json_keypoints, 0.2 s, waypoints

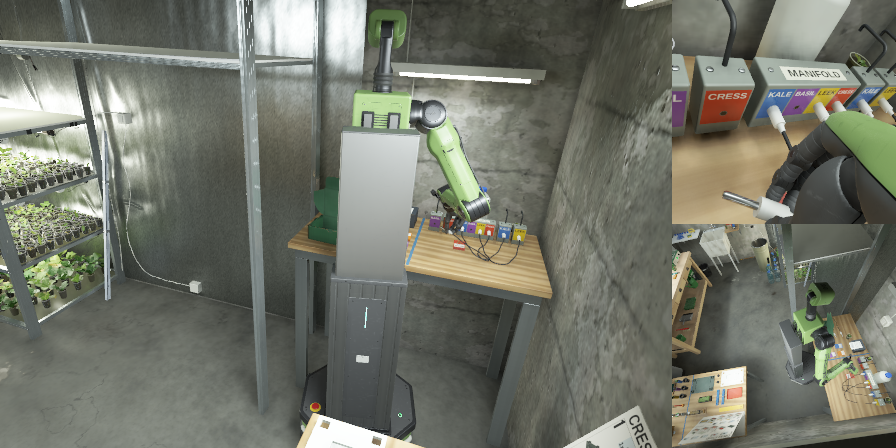R 339 -362 947, 4 15 -99, 50 -86 -11, 10, tips 15 32 124, 24 56 125, 7 58 125, -10 43 56. Base. Camera -1360 40 1688, 91 6 -40, 8 -100 4
{"arm": {"points": [333.9, -379.4, 1065.6, 331.1, -348.8, 948.7, 346.1, -374.4, 945.4], "thumb": [14.8, 32.3, 124.3], "index": [23.9, 56.4, 125.0], "middle": [6.7, 57.9, 125.0], "ring": [-9.9, 42.8, 56.0]}, "base": [0.0, 0.0, 0.000]}

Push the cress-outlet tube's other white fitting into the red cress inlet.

{"arm": {"points": [342.0, -383.1, 1063.1, 344.1, -353.7, 946.4, 351.3, -372.1, 943.6], "thumb": [16.7, 52.5, 117.1], "index": [21.7, 46.5, 121.1], "middle": [6.0, 48.7, 120.7], "ring": [-9.9, 42.9, 55.9]}}
